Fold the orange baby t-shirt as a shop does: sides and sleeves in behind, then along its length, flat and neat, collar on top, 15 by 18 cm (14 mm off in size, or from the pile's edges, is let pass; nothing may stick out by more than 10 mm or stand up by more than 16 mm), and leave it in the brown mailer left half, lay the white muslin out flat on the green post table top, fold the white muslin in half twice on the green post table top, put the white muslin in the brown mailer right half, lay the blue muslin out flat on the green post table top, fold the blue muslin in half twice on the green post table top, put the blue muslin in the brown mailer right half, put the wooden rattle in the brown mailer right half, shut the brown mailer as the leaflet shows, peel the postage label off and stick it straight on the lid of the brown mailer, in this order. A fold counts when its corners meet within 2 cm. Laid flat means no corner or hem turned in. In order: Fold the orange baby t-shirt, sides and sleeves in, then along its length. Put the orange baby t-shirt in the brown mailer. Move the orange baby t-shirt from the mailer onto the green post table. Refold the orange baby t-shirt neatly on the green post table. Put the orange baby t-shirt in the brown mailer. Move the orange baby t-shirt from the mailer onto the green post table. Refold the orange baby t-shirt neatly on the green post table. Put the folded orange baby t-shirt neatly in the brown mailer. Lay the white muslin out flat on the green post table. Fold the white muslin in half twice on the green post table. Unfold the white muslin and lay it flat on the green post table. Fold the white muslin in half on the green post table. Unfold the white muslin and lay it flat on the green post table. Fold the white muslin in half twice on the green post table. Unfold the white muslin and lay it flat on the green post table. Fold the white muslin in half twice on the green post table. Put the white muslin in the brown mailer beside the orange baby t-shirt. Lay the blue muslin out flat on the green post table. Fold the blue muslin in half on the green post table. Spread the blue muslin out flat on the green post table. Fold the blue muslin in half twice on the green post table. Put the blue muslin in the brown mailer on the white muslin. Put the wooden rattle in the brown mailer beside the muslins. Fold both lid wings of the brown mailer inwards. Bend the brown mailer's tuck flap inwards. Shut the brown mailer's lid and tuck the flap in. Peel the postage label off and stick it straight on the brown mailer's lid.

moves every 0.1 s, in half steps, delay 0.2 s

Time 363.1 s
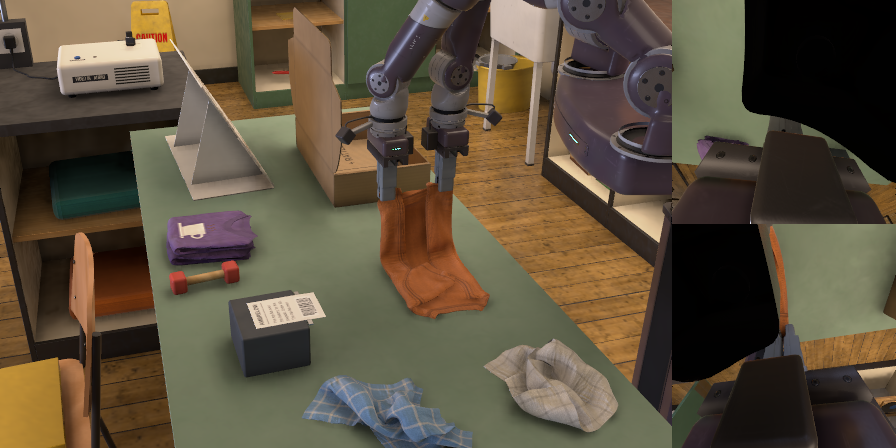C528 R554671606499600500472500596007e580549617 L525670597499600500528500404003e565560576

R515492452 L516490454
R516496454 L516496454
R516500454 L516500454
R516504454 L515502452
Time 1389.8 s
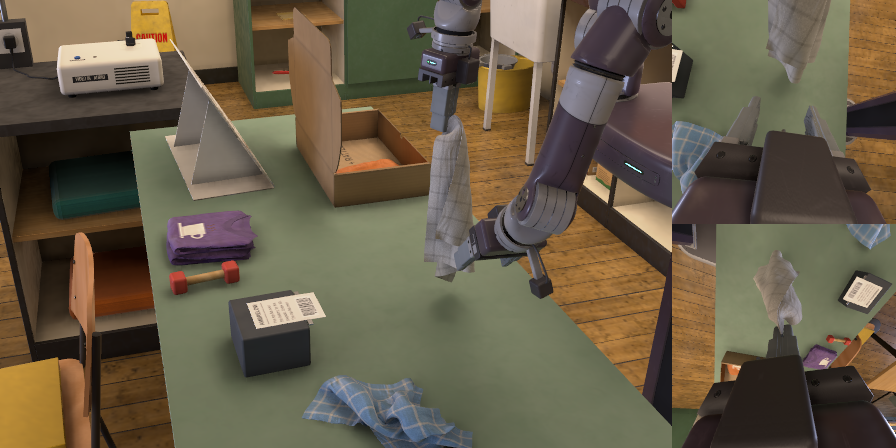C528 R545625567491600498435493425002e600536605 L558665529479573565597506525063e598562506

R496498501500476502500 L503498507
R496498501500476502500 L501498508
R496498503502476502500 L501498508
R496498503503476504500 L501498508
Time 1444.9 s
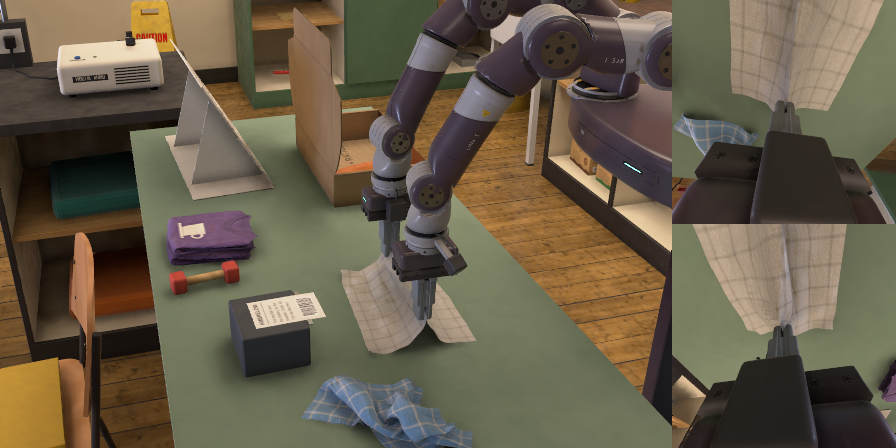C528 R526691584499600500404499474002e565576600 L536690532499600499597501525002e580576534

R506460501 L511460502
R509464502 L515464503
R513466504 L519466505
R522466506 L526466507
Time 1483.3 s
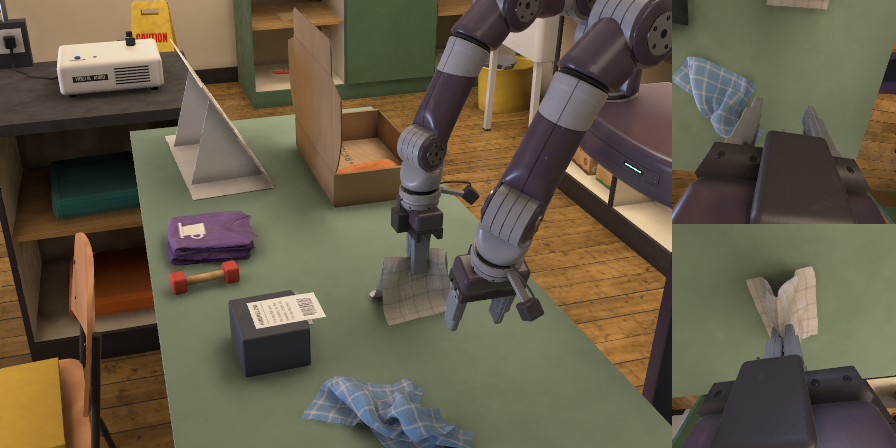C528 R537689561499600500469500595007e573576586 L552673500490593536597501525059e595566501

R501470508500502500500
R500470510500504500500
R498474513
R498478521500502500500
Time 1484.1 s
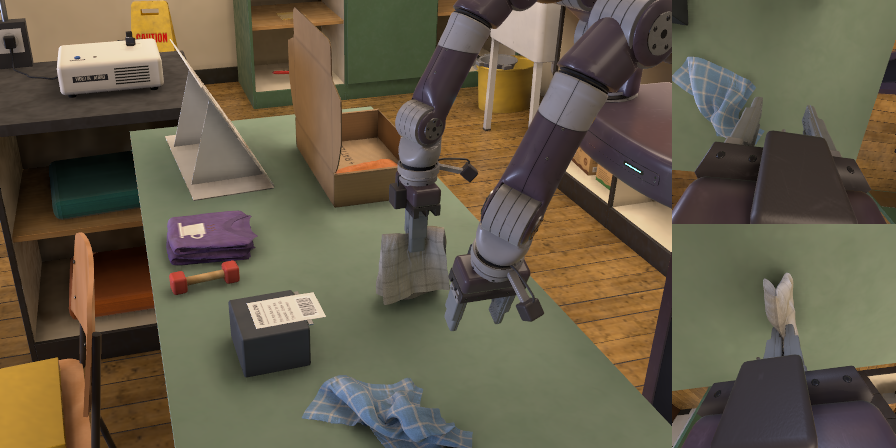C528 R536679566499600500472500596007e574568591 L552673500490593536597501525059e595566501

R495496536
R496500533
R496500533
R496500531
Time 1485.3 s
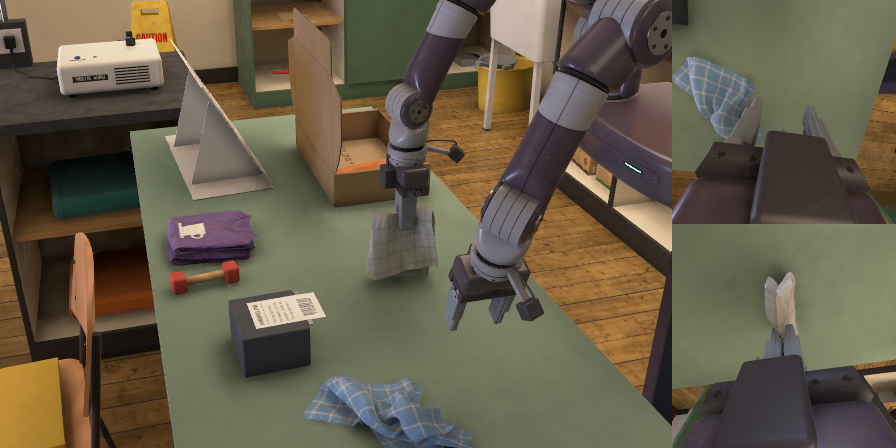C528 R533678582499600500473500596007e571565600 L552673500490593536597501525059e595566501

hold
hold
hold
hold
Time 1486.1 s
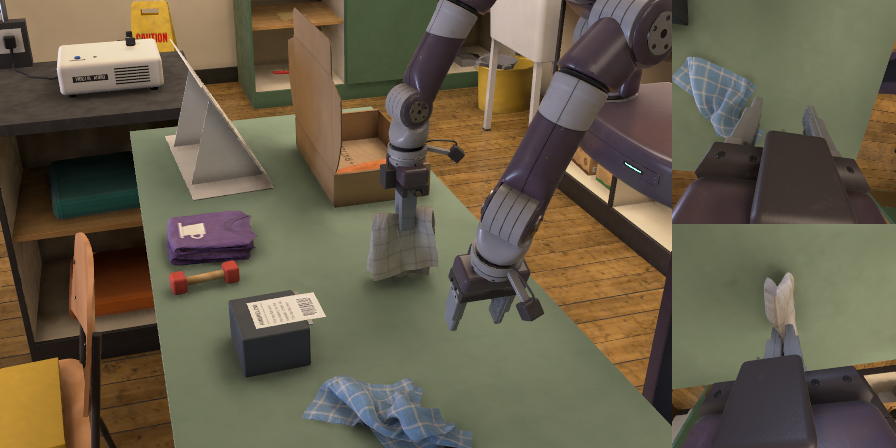C528 R533678582499600500473500596007e571565600 L552673500490593536597501525059e595566501

hold
R501504504
R501512506
R501516508
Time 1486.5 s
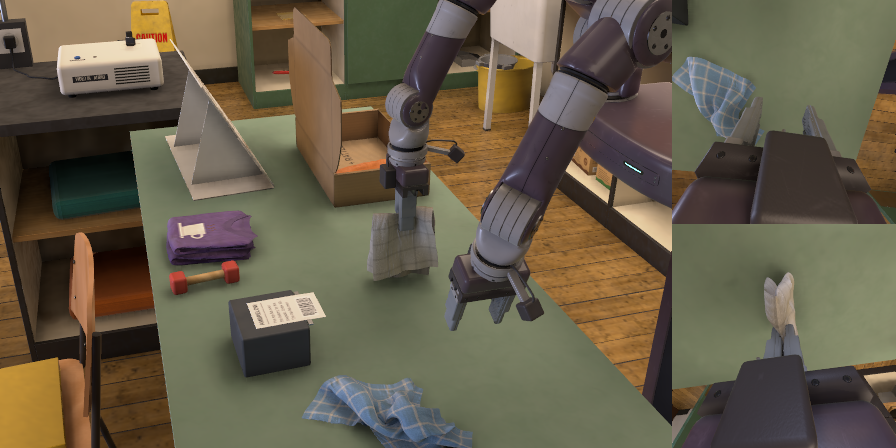C528 R533679582499600500473500596007e571566600 L552673500490593536597501525059e595566501

R500518510
R497518515
R496520521
R496520523
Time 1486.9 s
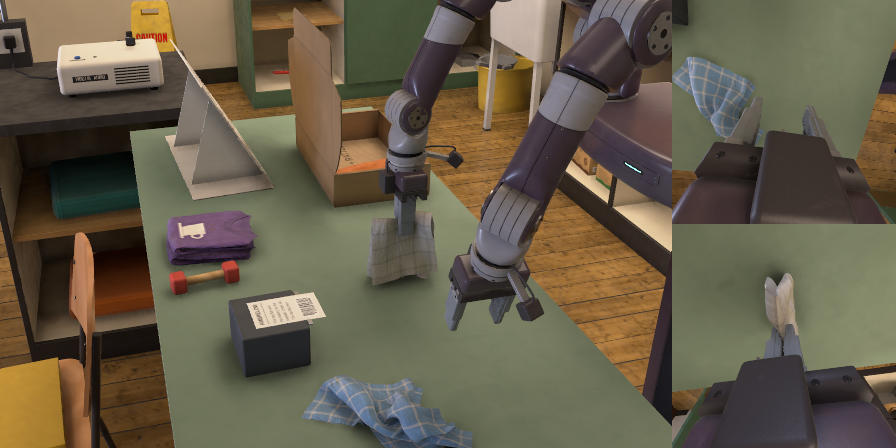C528 R532683584499600500473500596007e569569600 L552673500490593536597501525059e595566501

R496518523
R497518525
R495516525
R494516523
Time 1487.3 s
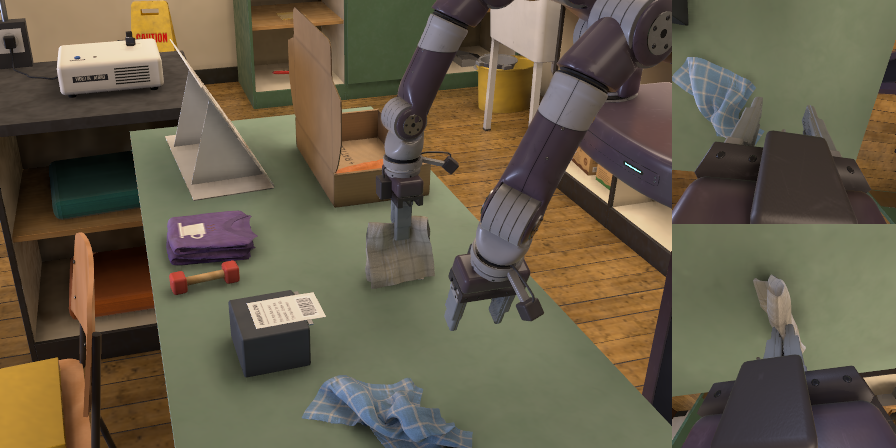C528 R531687589499600500473500596007e567572603 L552673500490593536597501525059e595566501

R496516523
R496518523
R494518523
R494518523
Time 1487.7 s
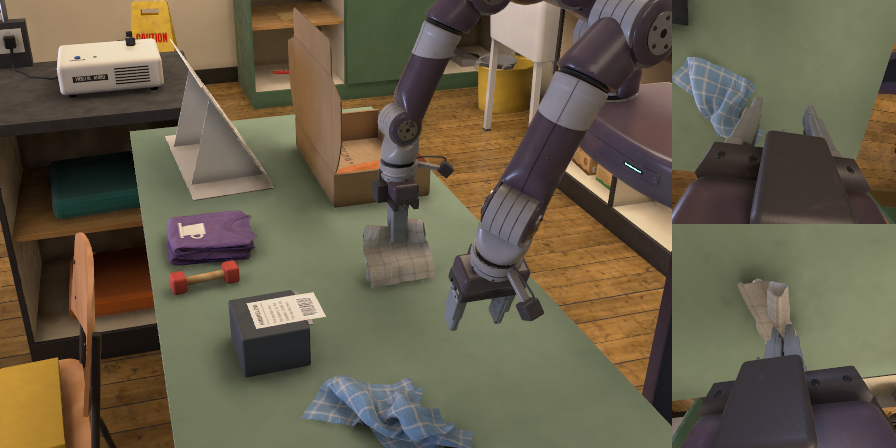C528 R530692594499600500473500596007e565575606 L552673500490593536597501525059e595566501

R496518523
R496518523
R496518523
R496518523
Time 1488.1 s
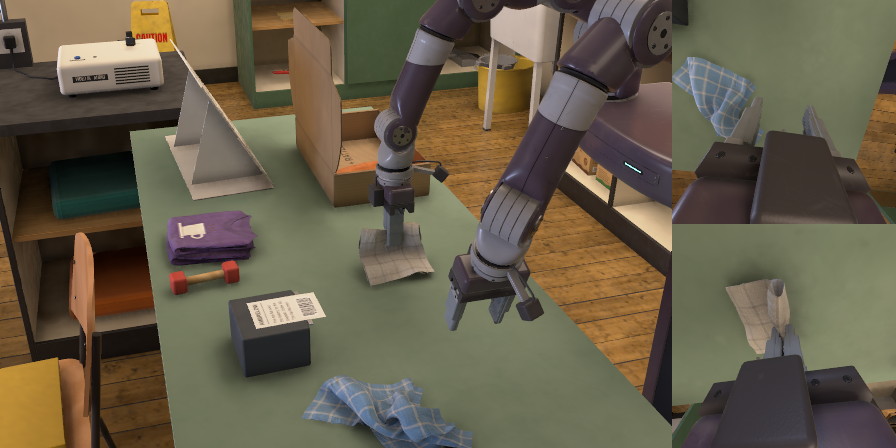C528 R528696599499600500473500596007e562579609 L552673500490593536597501525059e595566501

R496518523
R494518523
R494516523
R496512523
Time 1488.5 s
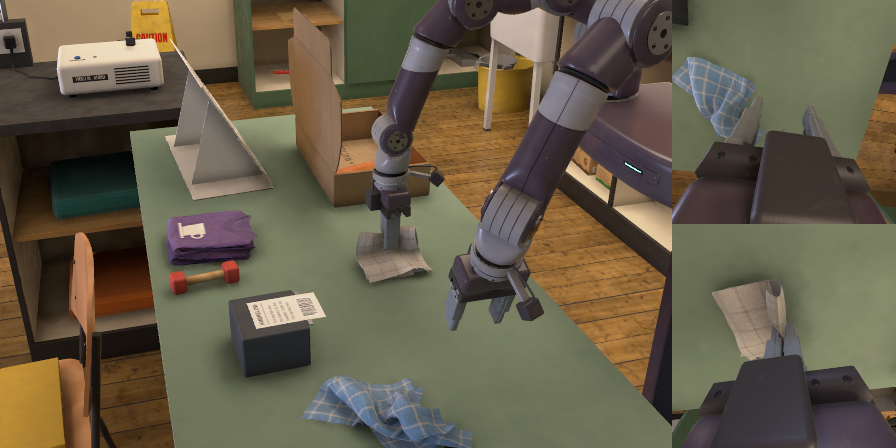C528 R527701604499600500473500596007e560583612 L552673500490593536597501525059e595566501

R496508521
R497506517
R498504513
R500502508
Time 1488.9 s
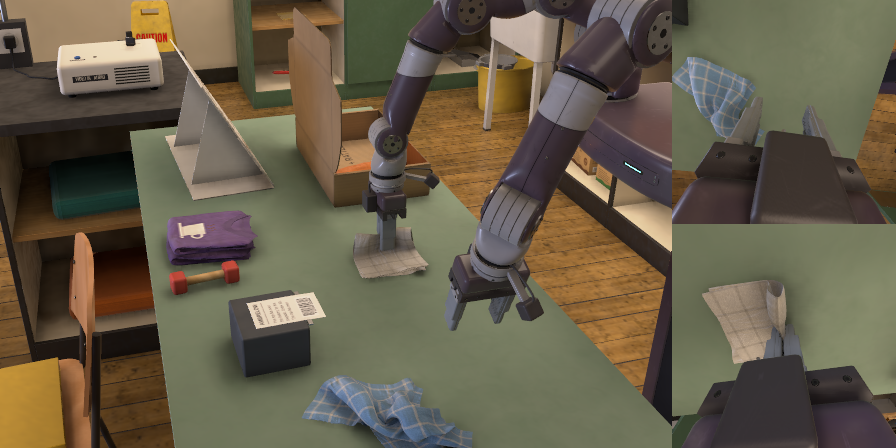C528 R525703608499600500473500596007e559585615 L552673500490593536597501525059e595566501

hold
hold
R503500506500500500507
R504502511500500500521
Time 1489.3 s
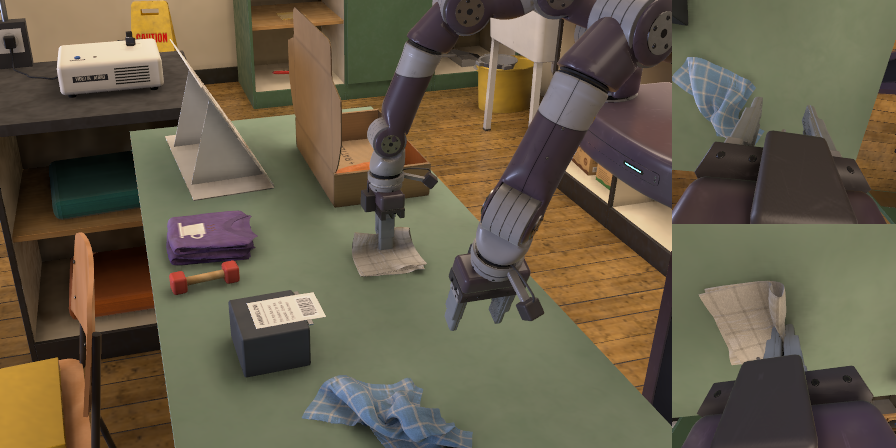C528 R525704610499600500473500596007e559585615 L552673500490593536597501525059e595566501

R503500514
R501498514500500500514
R499498514
R499498514500500500514
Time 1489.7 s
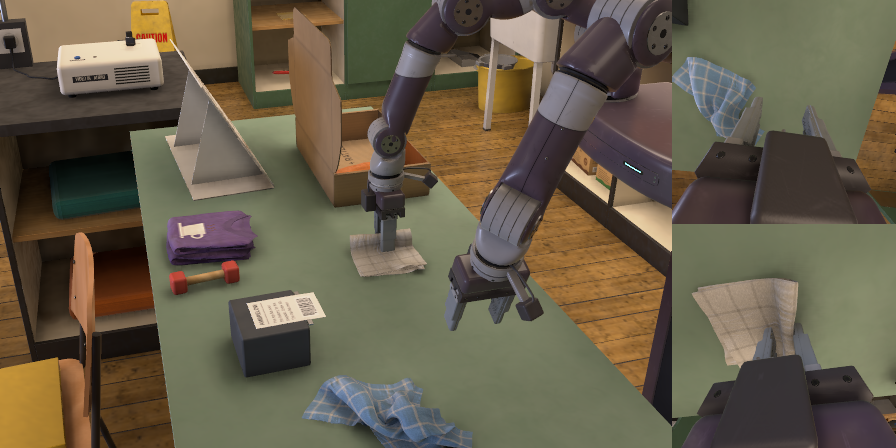C528 R525704612499600500473500596041e559586617 L552673500490593536597501525059e595566501

R497498515
R497496515
R500492510
R501486504
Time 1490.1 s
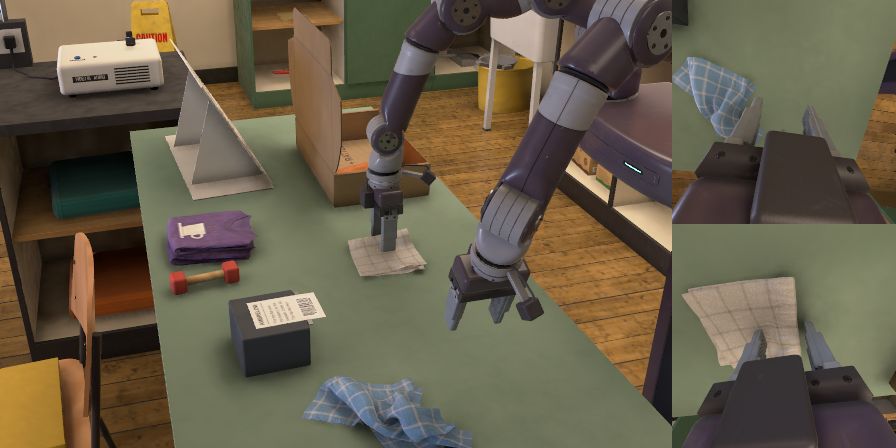C528 R524704615499600500473500596056e558586619 L552673500490593536597501525059e595566501

R502478500
R502474500
R502472498
R503470495
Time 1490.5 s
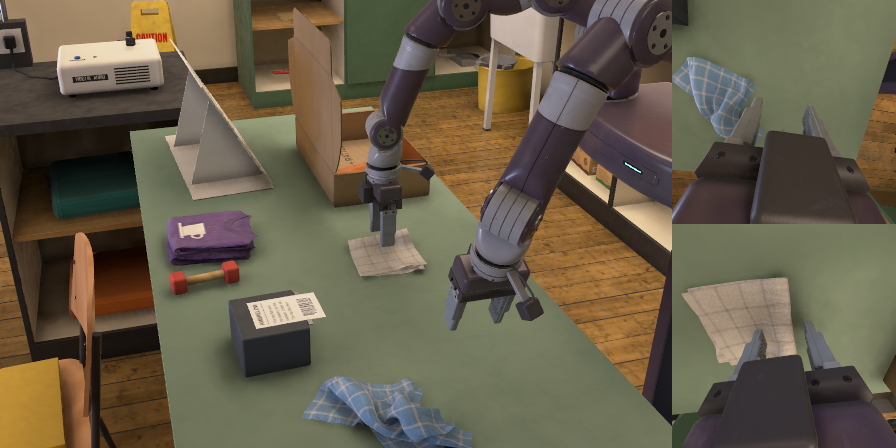C528 R524701616499600500473500596056e559582620 L552673500490593536597501525059e595566501

R504470489
R508472486
R507474484
R505476485
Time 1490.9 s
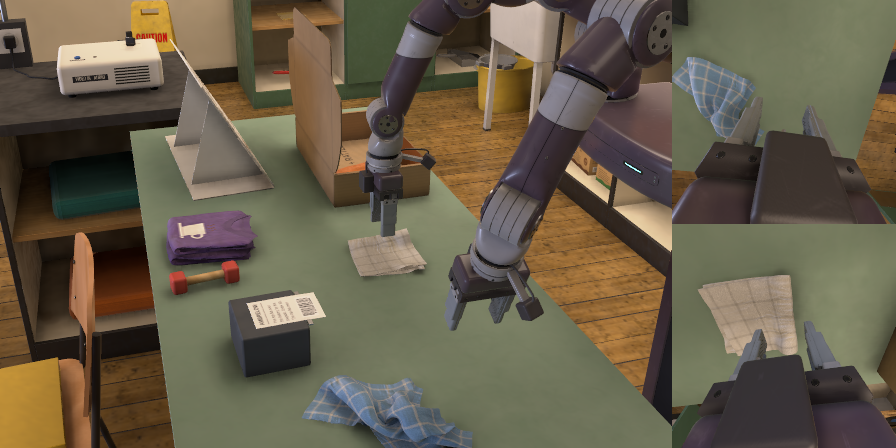C528 R525695614499600500473500596056e561577618 L552673500490593536597501525059e595566501

R504480489
R503484493
hold
hold
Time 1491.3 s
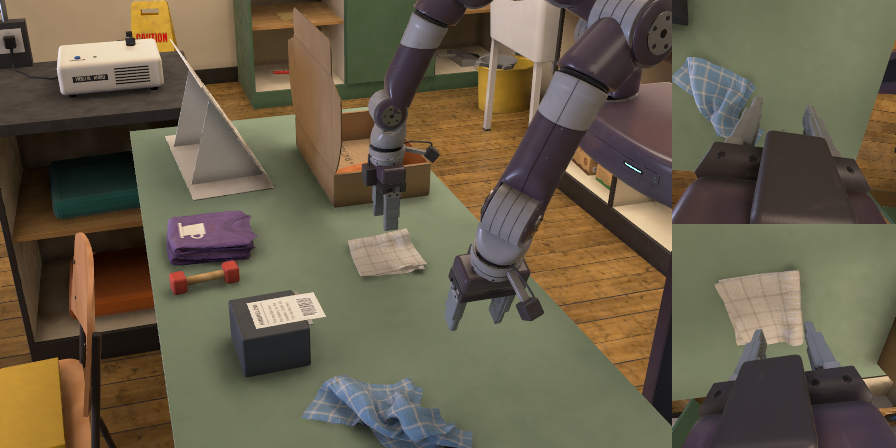C528 R525690611499600500473500596056e563573617 L552673500490593536597501525059e595566501

hold
R504500509
R506502519502500500500
R508504529504500501500
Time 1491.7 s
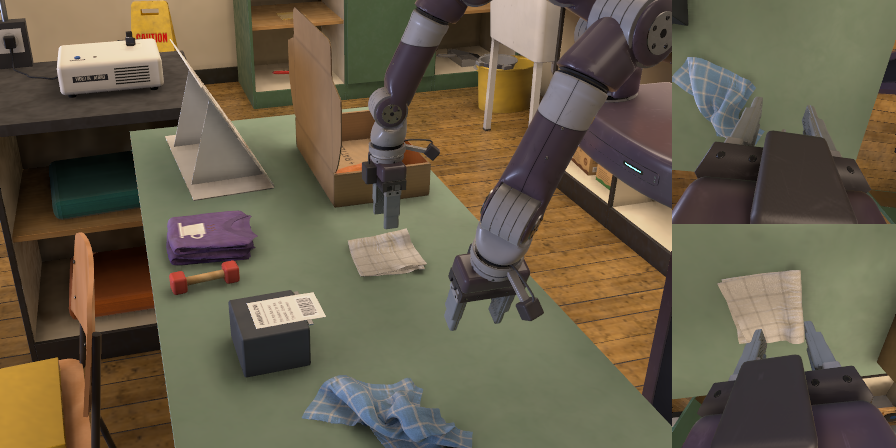C528 R526690611499600500473500596056e563573617 L552673500490593536597501525059e595566501

R509506539
R511508545504500501500
R511510547506500501500
R511512539507500503500
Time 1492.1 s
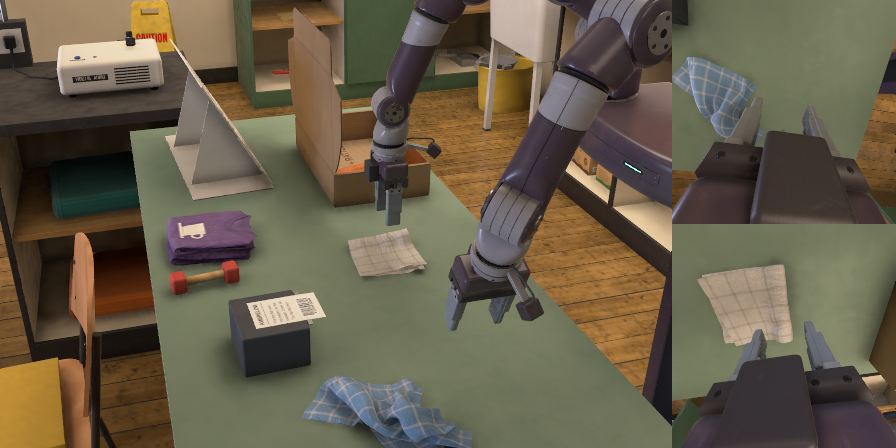C528 R527691619499600503473497596056e563573621 L552673500490593536597501525059e595566501

R514514530
R516516519502500502500
R516520511
R513520506502502500500
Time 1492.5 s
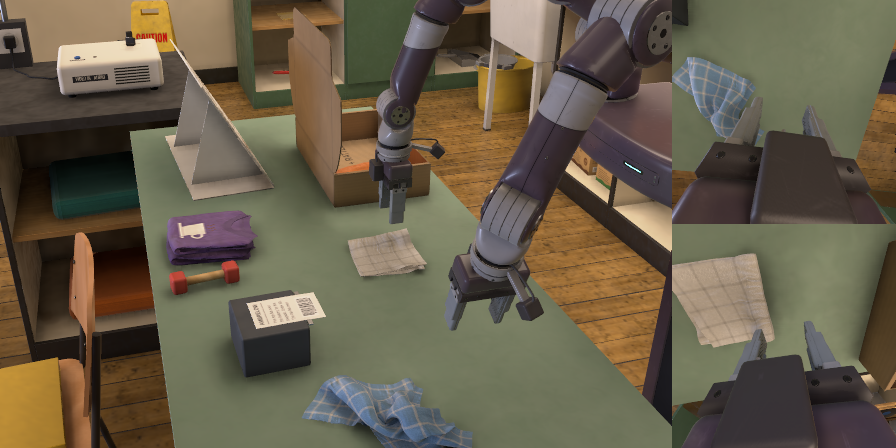C528 R530695626498600506473494596056e562575624 L552673500490593536597501525059e595566501

R511518502
R507516495
R506514489
R505512485
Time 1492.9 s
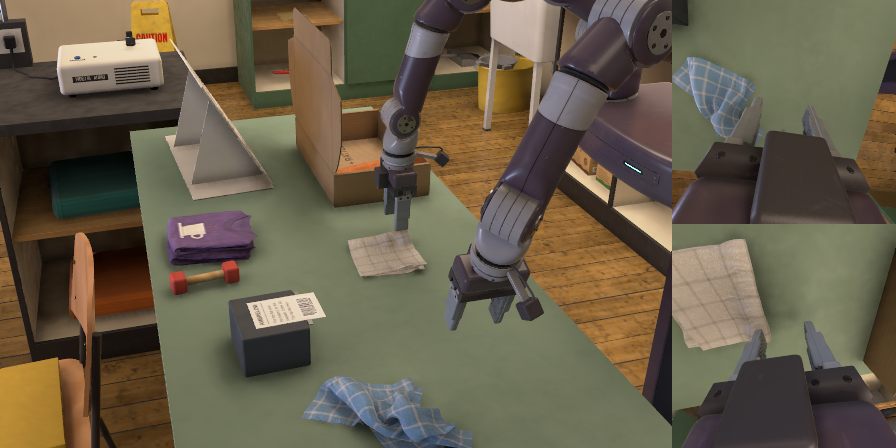C528 R532700626498600507474493596056e562579624 L552673500490593536597501525059e595566501

R507510482
R507508482
R507508482
R506506480
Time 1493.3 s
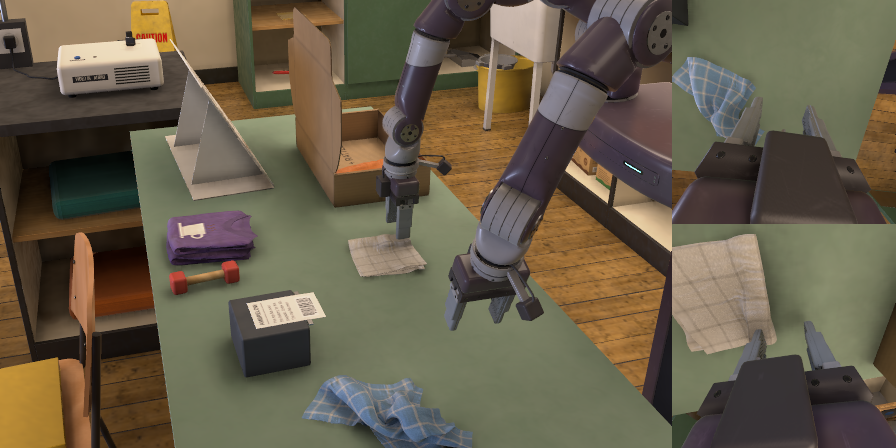C528 R533702623498600507474493596056e561581621 L552673500490593536597501525059e595566501

R506504480
R505502481
R504502479
R504500479
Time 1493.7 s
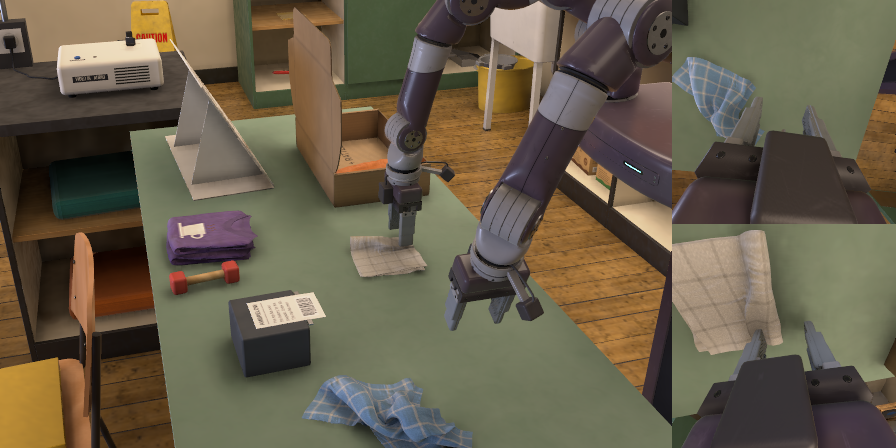C528 R534704618498600507474493596056e562582618 L552673500490593536597501525059e595566501

R503498481
R502490487
R501482494
R497474496
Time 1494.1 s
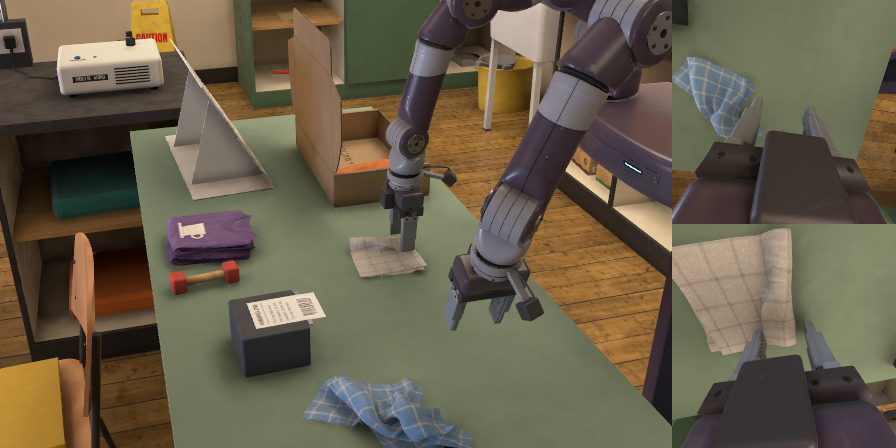C528 R534703614498600507474493596056e562582615 L552673500490593536597501525059e595566501

R494470499
R486468499
R478468500
R476470501
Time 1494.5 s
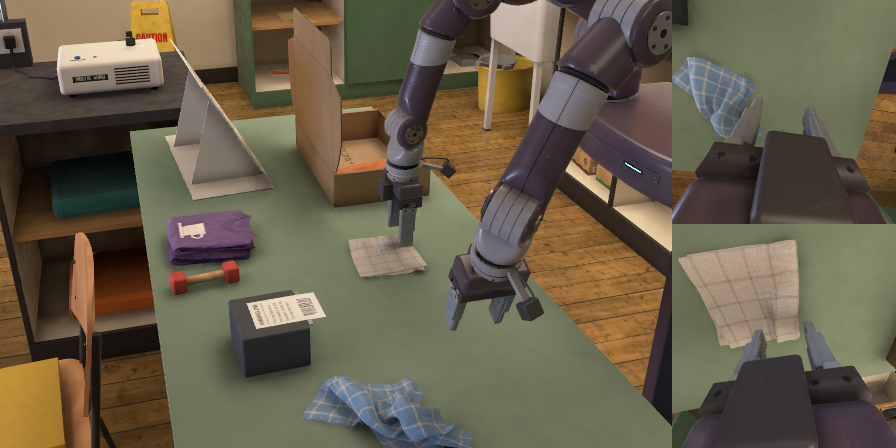C528 R532697613498600507474493596056e563577615 L552673500490593536597501525059e595566501

R478472502
R482476501
R488482500
R496490501
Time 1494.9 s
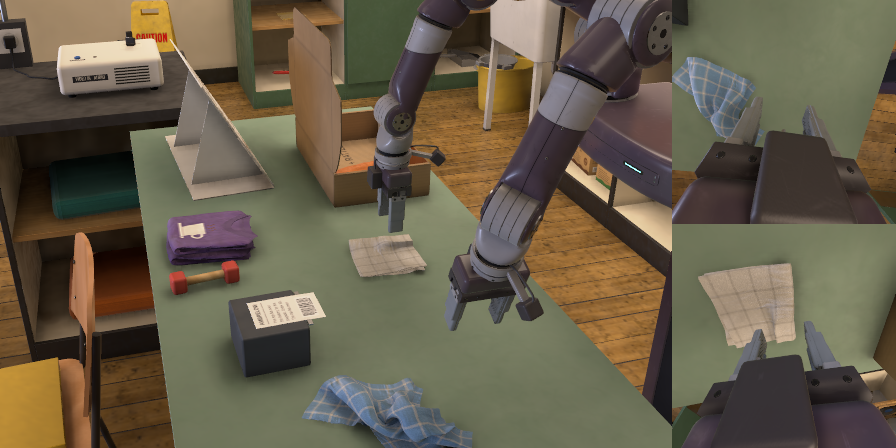C528 R527691613498600507474493596056e563574616 L552673500490593536597501525059e595566501

R498496502
hold
hold
R500504500498500500500
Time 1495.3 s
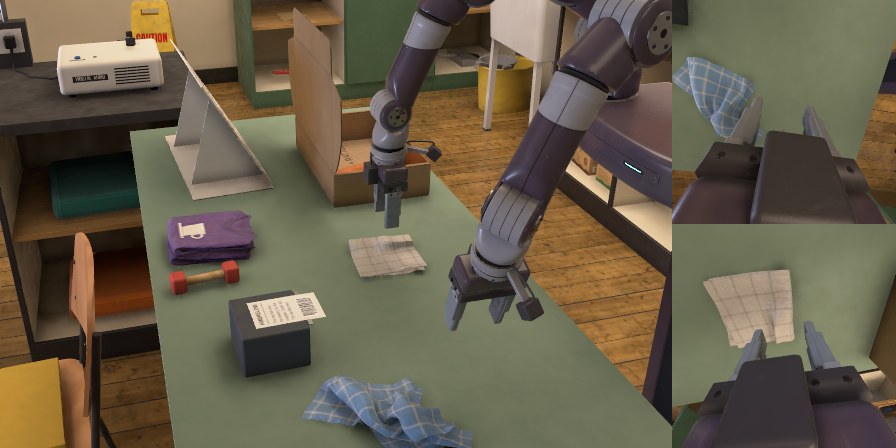C528 R526690613498600507474493596056e563573616 L552673500490593536597501525059e595566501

R496510503496502501500
R491516504494504499500
R489520504491504498500
R489524506491504498500
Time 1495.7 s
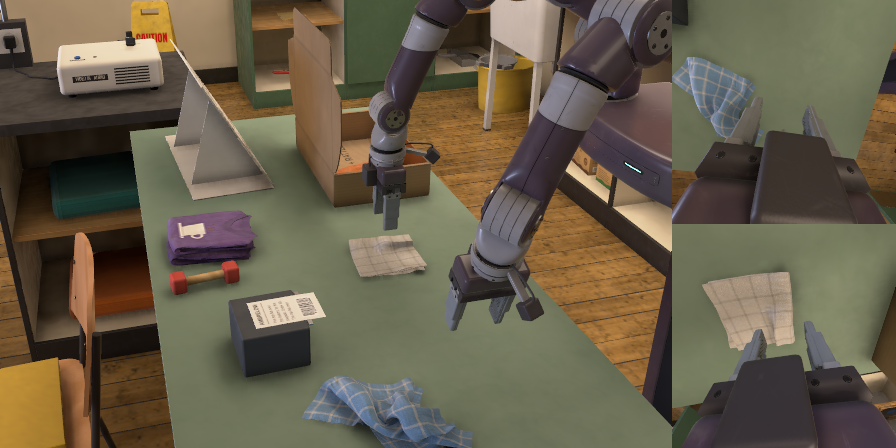C528 R525692614498600504475496597056e562576617 L552673500490593536597501525059e595566501

R491526506491504498500
R494526503492504500500
R500528502494502501500
R502528500496500501500
